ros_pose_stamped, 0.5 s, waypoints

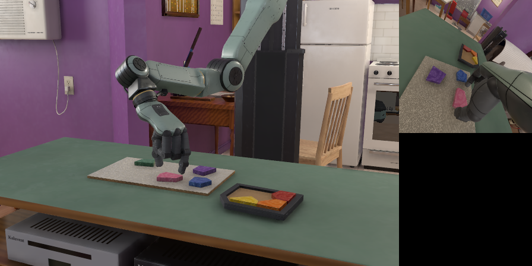R 552 -338 50, 0 1 -100, 70 71 1, 43, tips 19 13 148, 20 98 150, 8 53 89, -14 49 80. Base. Camera 1691 -251 389, -98 -1 -22, -1 100 0
pose: {position: {x: 0.5521, y: -0.3382, z: 0.0497}, orientation: {x: -0.379, y: -0.926, z: -0.003, w: 0.000}}
gripper: {position: 0.0430}
thumb: {thumb_x: 0.0192, thumb_y: 0.0135, thumb_z: 0.1482}
index: {index_x: 0.0197, index_y: 0.0984, index_z: 0.1497}
middle: {middle_x: 0.0081, middle_y: 0.0527, middle_z: 0.0892}
ring: {ring_x: -0.0136, ring_y: 0.0487, ring_z: 0.0798}
base: {forward: 0.0000, left: 0.0000, turn_left: 0.000}

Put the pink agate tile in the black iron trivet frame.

pose: {position: {x: 0.5527, y: -0.3396, z: 0.0233}, orientation: {x: -0.379, y: -0.925, z: 0.001, w: 0.000}}
gripper: {position: 0.0428}
thumb: {thumb_x: 0.0192, thumb_y: 0.0136, thumb_z: 0.1482}
index: {index_x: 0.0197, index_y: 0.0986, index_z: 0.1497}
middle: {middle_x: 0.0074, middle_y: 0.0528, middle_z: 0.0893}
ring: {ring_x: -0.0136, ring_y: 0.0488, ring_z: 0.0792}
